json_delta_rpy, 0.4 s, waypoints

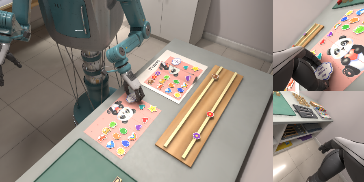R 457 -121 171, 0 0 -100, 100 0 0, 96, tips 15 -12 123, 21 106 124, 4 106 125. L 284 373 19, 0 1 -100, -36 -93 -1, 43, tips 14 -16 124, 21 -74 126, 5 -74 125. Base. Camera 915 604 781, -65 -22 -73, -32 95 0

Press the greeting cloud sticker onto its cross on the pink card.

{"right": {"position": {"x": 0.1, "y": -0.2, "z": 0.0}}, "left": {"position": {"x": -0.1, "y": -2.2, "z": -2.0}, "rotation": {"roll": -0.3, "pitch": 0.1, "yaw": -0.1}, "grip": 0.29, "thumb": {"thumb_x": 0.6, "thumb_y": -4.1, "thumb_z": 0.2}, "index": {"index_x": -0.2, "index_y": 3.3, "index_z": -0.4}, "middle": {"middle_x": 0.2, "middle_y": 1.5, "middle_z": -0.5}}, "base": {"forward": 0.1, "left": 0.0, "turn_left": 0.0}}
